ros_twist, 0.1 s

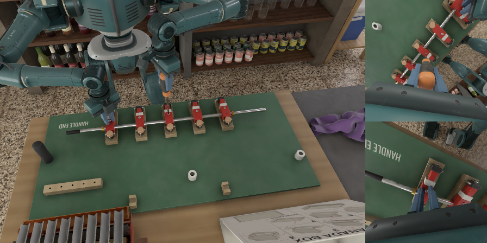R 406 -109 890, 0 0 -100, -46 89 0, 13. L 436 108 1040, 1 0 -100, -95 -30 -1, 29. Base. Camera 1068 -27 1655, -59 18 -79, 29 96 0

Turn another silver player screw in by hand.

right_twist: {linear: {x: 0.001, y: -0.006, z: -0.001}, angular: {x: -0.02, y: 0.01, z: -2.04}}
right_gripper: {position: 0.000}
left_twist: {linear: {x: 0.003, y: 0.010, z: 0.000}, angular: {x: 0.00, y: -0.04, z: -2.16}}
left_gripper: {position: 0.000}
cmd_vel: {linear: {x: 0.000, y: 0.000}, angular: {z: 0.00}}
